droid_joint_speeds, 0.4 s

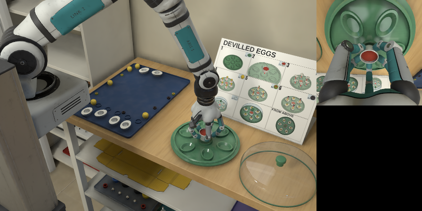R joints 41 54 101 7 22 -85, 469 -340 49, 7 0 -100, 79 62 5, 40, tips 0 -28 147, 27 -9 146, 17 23 146, -17 23 147, -27 -9 146. Torso joints 863. Base. Camera -402 -757 867, 66 47 -58, 56 -83 -4

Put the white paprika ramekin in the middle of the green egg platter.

[-0.01, 0.00, 0.00, 0.00, 0.00, 0.01, 0.84, 0.000, 0.000, 0.000, 0.000, 0.000, 0.000, 0.000, 0.000, 0.000, 0.000, 0.000, 0.000, 0.000, 0.000, 0.000, 0.000, 0.000, 0.000, 0.000]
